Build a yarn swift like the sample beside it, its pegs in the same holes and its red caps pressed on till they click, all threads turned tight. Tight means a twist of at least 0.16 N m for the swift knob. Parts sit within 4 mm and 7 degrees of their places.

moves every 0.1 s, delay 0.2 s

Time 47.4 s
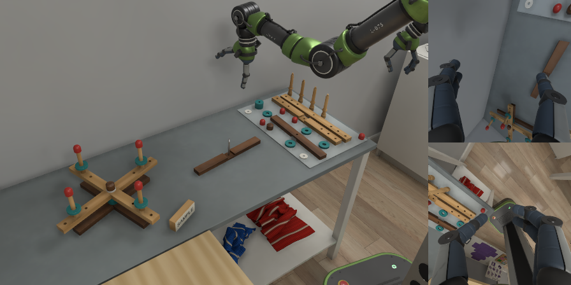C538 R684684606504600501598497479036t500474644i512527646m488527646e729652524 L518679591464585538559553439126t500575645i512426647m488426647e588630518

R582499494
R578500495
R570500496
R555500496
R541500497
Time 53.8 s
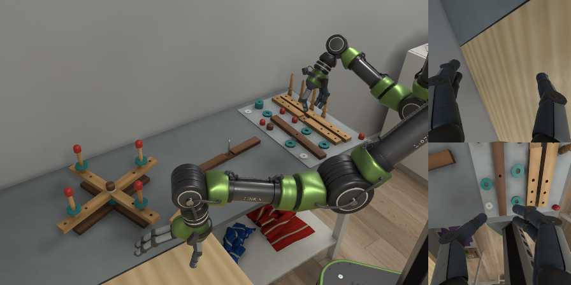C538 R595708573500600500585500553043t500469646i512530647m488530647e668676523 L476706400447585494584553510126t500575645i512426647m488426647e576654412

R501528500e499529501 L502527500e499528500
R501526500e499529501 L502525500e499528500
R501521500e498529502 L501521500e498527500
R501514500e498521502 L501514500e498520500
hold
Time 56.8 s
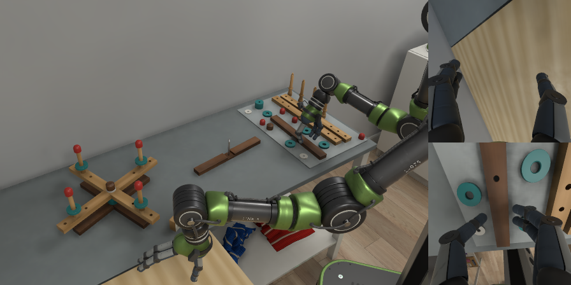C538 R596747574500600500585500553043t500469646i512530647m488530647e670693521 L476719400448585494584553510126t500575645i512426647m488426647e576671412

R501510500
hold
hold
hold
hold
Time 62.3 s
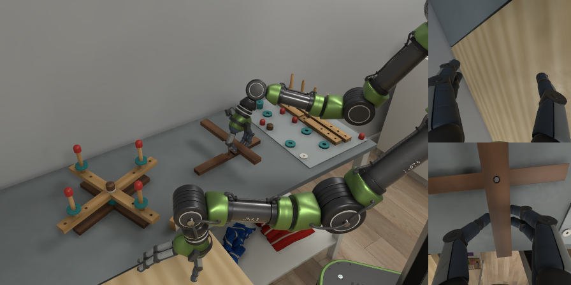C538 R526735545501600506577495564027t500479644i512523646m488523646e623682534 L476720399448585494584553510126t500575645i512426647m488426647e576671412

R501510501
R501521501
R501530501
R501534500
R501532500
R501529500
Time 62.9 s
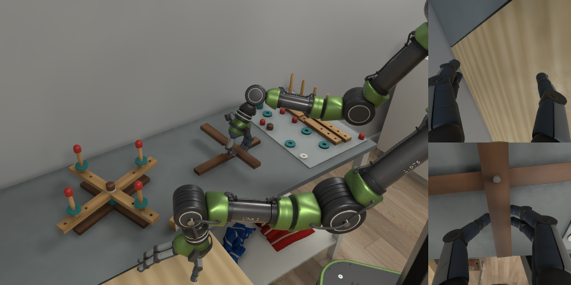C538 R526741545502600506577495564027t500479644i512523646m488523646e623682535 L476720399448585494584553510126t500575645i512426647m488426647e576671412

R501524500
R502519500
R502512500
hold
hold
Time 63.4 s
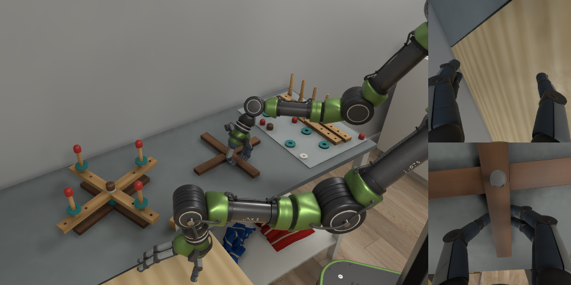C538 R526752545502600506577495564027t500479644i512523646m488523646e622682535 L476720399448585494584553510126t500575645i512426647m488426647e576671412

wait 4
Rt500515495i500485495m500486495
Rt500499500i500499500m500499500
Rt500499500i500501500m500501500
R501498501t500498500i500503500m500503500
R503488503500503500500t500497500i500504500m500504500
R507476509499507500500t500493500i500506500m500506500
R518468525499513500500t500492501
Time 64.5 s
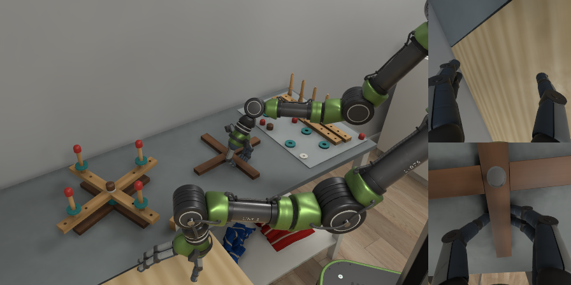C538 R526753545501600506577495564032t500476644i512525647m488525646e622682535 L476720399448585494584553510126t500575645i512426647m488426647e576671412

R531468542499518500500t500493501
R541474556499522500500t500497501
R546482565499524501500
R545490571499526501500 L501499501
R543495574499526500500
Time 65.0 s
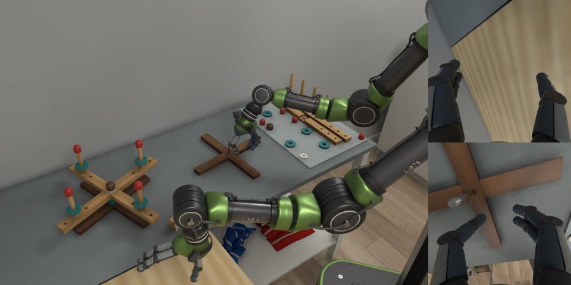C538 R533743556502600505587496549046t500468645i512531647m488531646e630685536 L476720399448585494584553510126t500575645i512426647m488426647e576671412

R539498577499527500500
R535499579499527500500
R528499581499527501500
R522499583500526501500
R517500585500526501500
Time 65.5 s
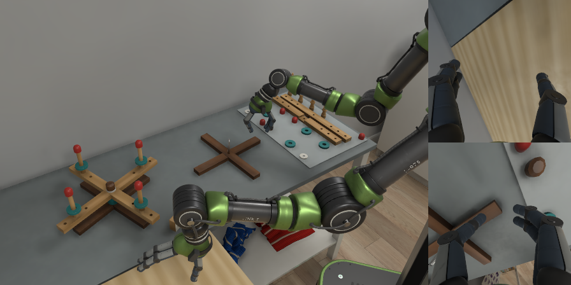C538 R549741585502600502599497515046t500468645i512531647m488531646e639687542 L476720400448585494584553510126t500575645i512426647m488426647e576671412

R511499586500526501500
R506499585500526501500
R502499583500525501500
R500499576501523501500
R498499567501520501500
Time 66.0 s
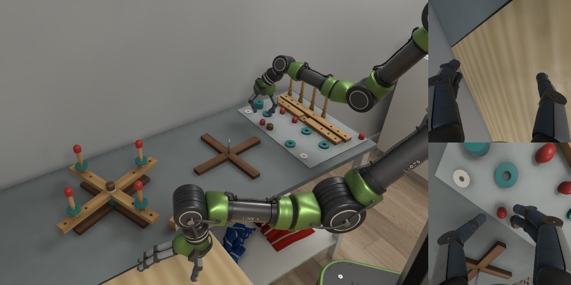C538 R554741619501600499598499479046t500468645i512531647m488531646e634682556 L476720400447585494584553510126t500575645i512426647m488426647e576671412

R499502549501515501500
R499505531501510501500
R500505515
hold
hold
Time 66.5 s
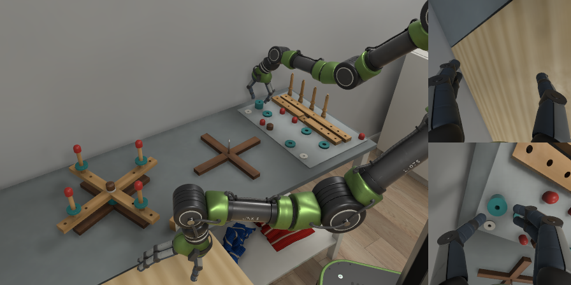C538 R553742644500600499589499455046t500468645i512531647m488531646e625670572 L476720400447585494584553510126t500575645i512426647m488426647e576671412

hold
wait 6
R501498498
hold
hold
hold
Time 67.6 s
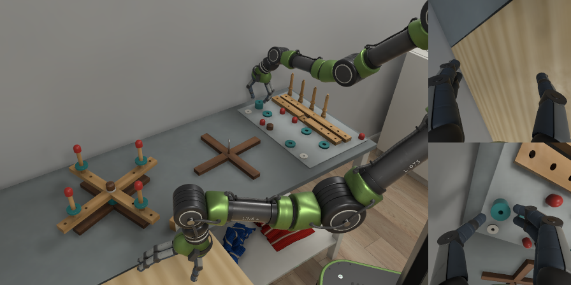C538 R553743645500600500588500453046t500468645i512531647m488531646e624669573 L476720400447585494584553510126t500575645i512426647m488426647e576671412

R501506499
R500513499
R500516498
R501515499
R501510499
hold
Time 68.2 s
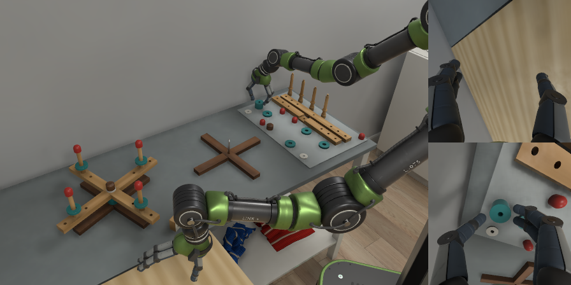C538 R553746645500600500588500453046t500468645i512531647m488531646e624668574 L476720400447585494584553510126t500575645i512426647m488426647e576671412

hold
hold
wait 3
Rt500505500i500495500m500496500
hold
Ri500495500m500496500
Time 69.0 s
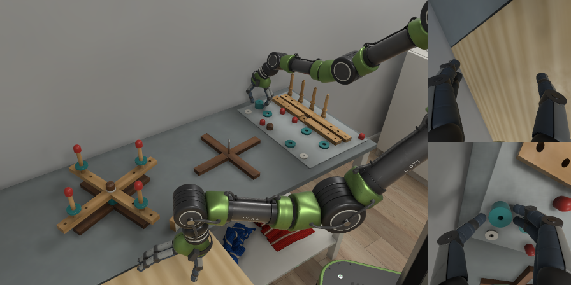C538 R553749645500600500588500453046t500468645i512531647m488531646e623667574 L476720400447585494584553510126t500575645i512426647m488426647e576671412

Rt500505500i500495500m500496500
Rt500505500i500495500m500496500
Rt500499500i500499500m500496500
Rt500505498i500495498
R501497499t500519493i500485495m500487496
R500485497500498500500t500531486i500476491m500479492
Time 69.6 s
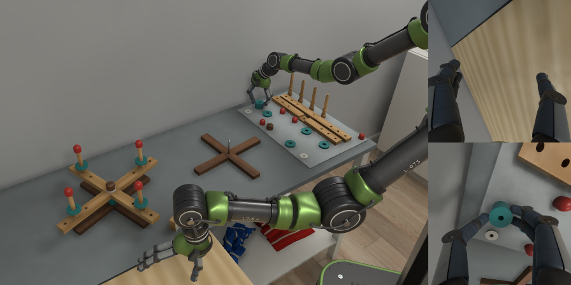C538 R553749645500600500588500453035t500473646i512526647m488525646e623667574 L476720400447585494584553510126t500575645i512426647m488426647e576671412

R498470493500495500500t500533484i500473490m500475490
R492456478500491500500m500474490
R484449461500487500500t500530486i500472489
R477453442500485500500
R472461431500484500500
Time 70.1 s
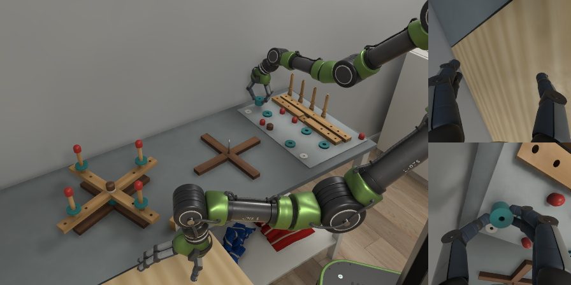C538 R552742643500600500590500457030t500477643i512524646m488525646e625670572 L476719400447585494584553510126t500575645i512426647m488426647e576671412

R469471423500483500500
R467479420500483500500
R467486418499483500500
R466491417499483500500
R466495416499482500500
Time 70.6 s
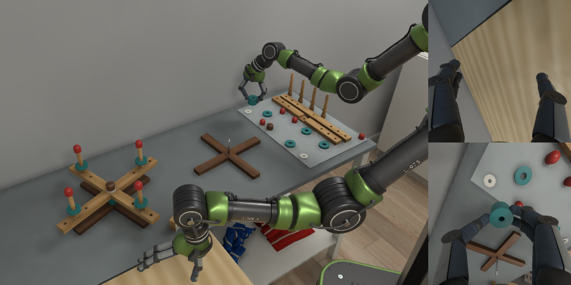C538 R541727617500600501598500478030t500477643i512524646m488525646e626677558 L476720400448585494584553510126t500575645i512426647m488426647e576671412

R466497417499482500500
R466498417499483500500
R466499418500483500500
R469499424500484500500
R473499433500486500500
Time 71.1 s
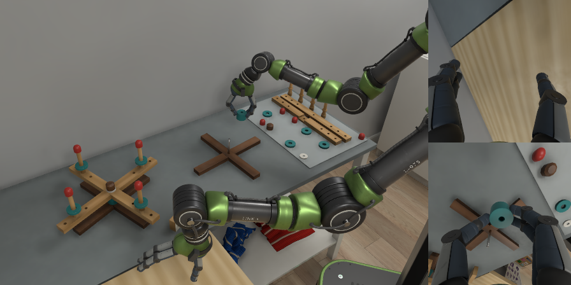C538 R527725583500600500600500502030t500477643i512524646m488524646e623680546 L476720400448585494584553510126t500575645i512426647m488426647e576671412

R480501449499489500500
R486502465499493500500
R492502480
hold
hold
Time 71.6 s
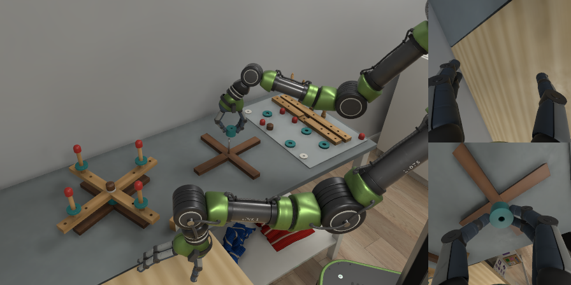C538 R517725558501600501598499520030t500477643i512524646m488524646e618678539 L476720399448585494584553510126t500575645i512426647m488426647e576671412

hold
hold
hold
Rt500529487m500473489
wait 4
R502500501
hold
hold
R501499501
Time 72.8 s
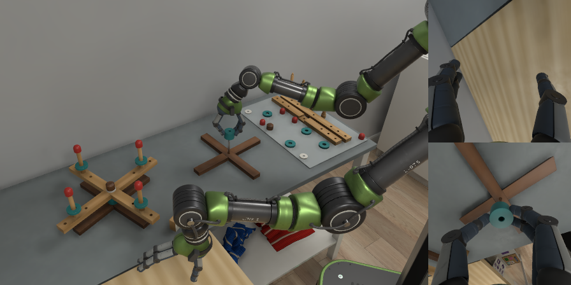C538 R516726556501600500598499521030t500477644i512524646m488524646e617678538 L476720400448585494584553510126t500575645i512426647m488426647e576671412

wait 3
R501500501500499499500
R500501501500499497500
R500502501499500496500
R500503501
R500503500500500498500
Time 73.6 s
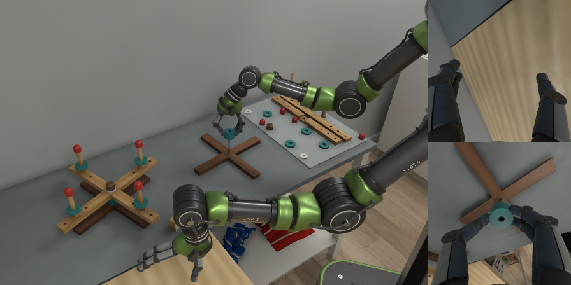C538 R516726556502600500598498521030t500477644i512524646m488524646e616678538 L476720400447585494584553510126t500575645i512426647m488426647e576671412

R501504500500500499500
R501505500
R501505500
R501506500
R501505500
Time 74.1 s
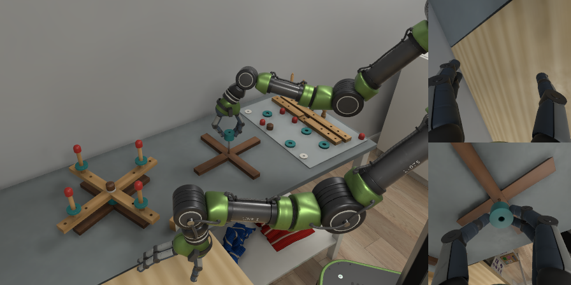C538 R516728556505600500598495521030t500477644i512524646m488524646e614676539 L476720400448585494584553510126t500575645i512426647m488426647e576671412

hold
hold
hold
hold
R501511501
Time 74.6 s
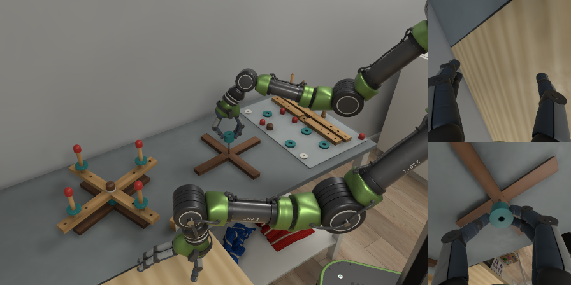C538 R516730556505600500598495521030t500477644i512524646m488524646e614676539 L476720400448585494584553510126t500575645i512426647m488426647e576671412

R501523501t500529488m500472488
R502533501
R502536500
R502534500
R501528500
R501518500
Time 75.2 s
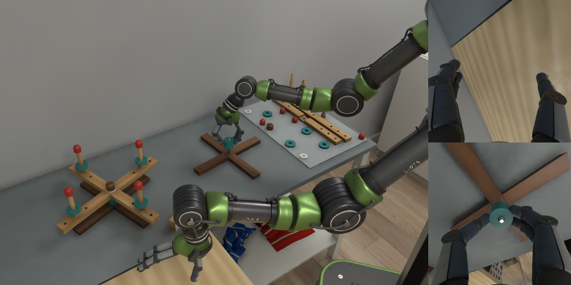C538 R516738556505600499598495521030t500476644i512524646m488524646e614676539 L476720400448585494584553510126t500575645i512426647m488426647e576671412

R501509500
hold
hold
hold
hold
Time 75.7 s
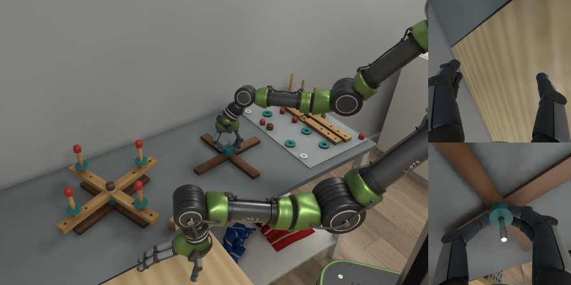C538 R516746556505600500598495521030t500476644i512524646m488524646e613676539 L476720400447585494584553510126t500575645i512426647m488426647e576671412

hold
Rt500515495i500486495m500486495
Rt500499500i500499500m500499500
Rt500499500i500501500m500501500
R502498501t500498500i500502500m500502500
R503489506500503500500t500497500i500503500m500503500
R506479515500506500500t500497500i500503500m500503500
R512475535500511501500i500503500m500503500
R520478555500516501500t500498500i500503500
R525486572500520501500t500498501m500502500
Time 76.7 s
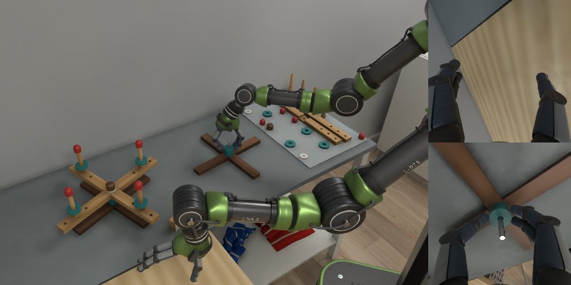C538 R516743558505600499598495519038t500472644i512527646m488528646e614676539 L476720400448585494584553510126t500575645i512426647m488426647e576671412

R527492580500522501500t500498501i500502500
R528497583501523501500t500498501
R529498584501523501500
R529499583501523501500
R529499584502523501500
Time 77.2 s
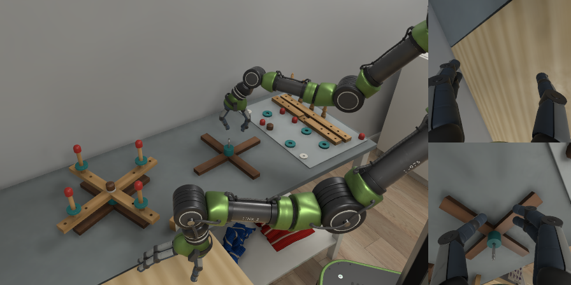C538 R524738584503600498600497493044t500469645i512530646m488530646e619677547 L476720400447585494584553510126t500575645i512426647m488426647e576671412

R529502583502523501500
R528505581502522501500
R525512572501520501500
R521518561501518501500
R516523541502513501500
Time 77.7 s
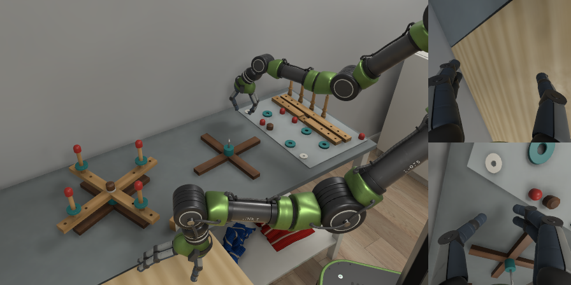C538 R534739617501600499593498462045t500469645i512531646m488530646e619673560 L476720400447585494584553510126t500575645i512426647m488426647e576671412

R510523523502509501500
R505516509
hold
hold
R501500500500500500500
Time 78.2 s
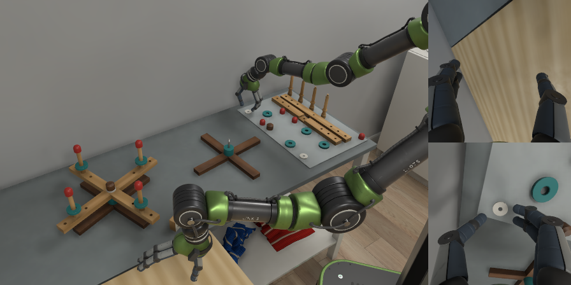C538 R540747634500600500584500446045t500469645i512531646m488530646e617666569 L476720400447585494584553510126t500575645i512426647m488426647e576671412

hold
hold
hold
hold
hold
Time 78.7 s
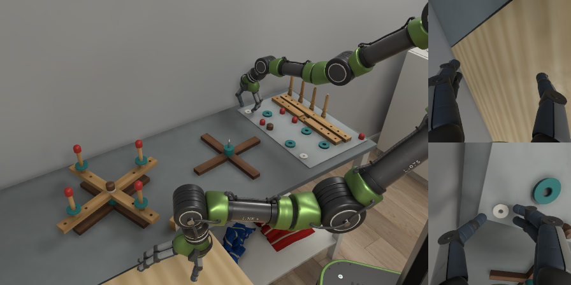C538 R540748635500600500584500446045t500469645i512531646m488530646e616665570 L476720400448585494584553510126t500575645i512426647m488426647e576671412

hold
R501499498
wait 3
R501504499t500504500i500496500m500496500
R501509498i500497500m500497500
R501512498t500515496i500488498m500489498
R502512498t500504500i500497500m500498500
R502508499t500514496i500489498m500489498
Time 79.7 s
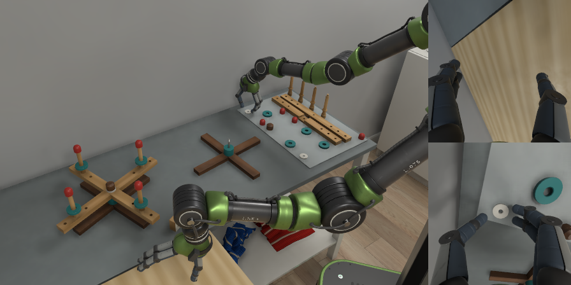C538 R540749634500600500584500446040t500471645i512529646m488528646e616665570 L476720400447585494584553510126t500575645i512426647m488426647e576671412

Rt500494502i500503501m500503501
Ri500503501
Rt500490502i500505501
Rt500494501i500506501m500504501
Rt500495501i500506501m500504501
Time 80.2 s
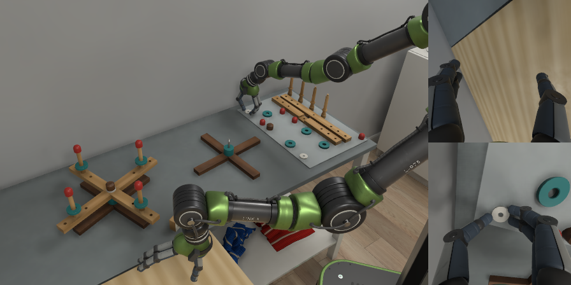C538 R540752634500600500584500446028t500477644i512523646m488523646e614663571 L476720400447585494584553510126t500575645i512426647m488426647e576671412

Rt500496501
Rt500496501i500505501m500504501
hold
Ri500504501m500504501
Rt500497501
hold
Rt500502501i500498501m500498501
R502500498t500511500i500489500m500489500
R502498498t500512500i500488500
Rt500508497i500494498m500494498
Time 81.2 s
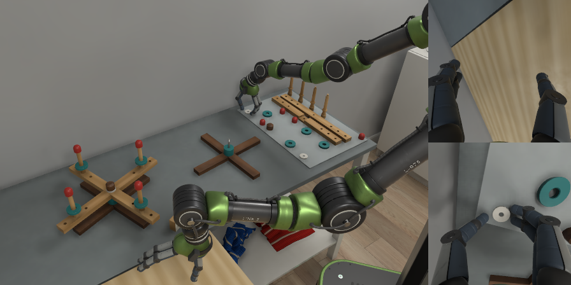C538 R539752634500600500584500446037t500472646i512527647m488526647e614663571 L476720400447585494584553510126t500575645i512426647m488426647e576671412

R502498499t500519492i500486495m500486495
Rt500512495i500490497m500491497
Rt500506498i500495499m500495499
Rt500505499i500495499m500495499
Rt500506498i500495498
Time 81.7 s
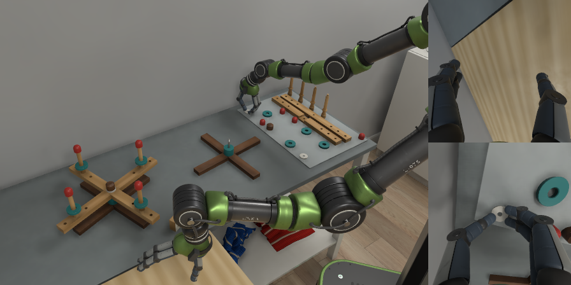C538 R540752634500600500584500446014t500485643i512517646m488516645e615664571 L476720400447585494584553510126t500575645i512426647m488426647e576671412

Rt500507498i500494498m500494498
R501497499t500508497
R501486497500495500500t500509497i500493498m500493498
R500473494500489500500
R496459482500478500500t500510496i500491497m500492497
R492452467500469500500
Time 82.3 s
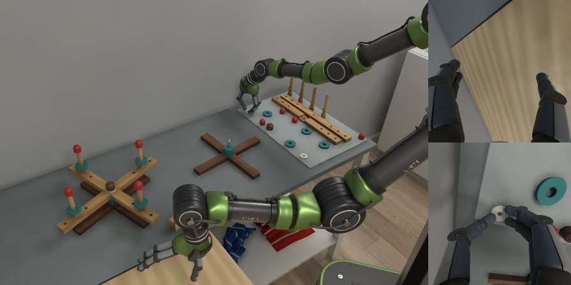C538 R539750634500600500586500448014t500485644i512517646m488515646e615664570 L476720400448585494584553510126t500575645i512426647m488426647e576671412

R486454451500462500500t500512495i500490496m500490496
R482461440500459500500
R480471433500457500500t500513494i500488495m500489495
R478478430499457500500t500514493m500488495
R478485428499457500500t500515493i500487495
